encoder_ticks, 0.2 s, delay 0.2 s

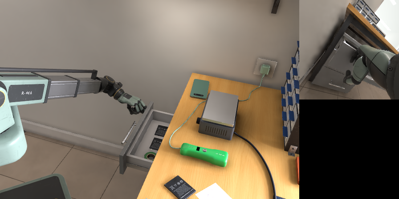R joints -33 64 162 157 -67 -77 114, 709 209 26, 27 -37 -89, 51 -73 46, 17, tips 17 24 107, 17 69 107, 6 43 74, -10 40 66. Torso joints 456. Camera 149 -921 1017, 39 72 -58, 89 -45 5
1667,2772,162,157,1282,1169,3340,17,17,24,107,17,69,107,6,43,74,-10,40,66,456

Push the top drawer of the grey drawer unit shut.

1778,2787,177,173,1252,1259,3286,18,17,24,107,17,71,108,6,44,74,-10,40,66,456
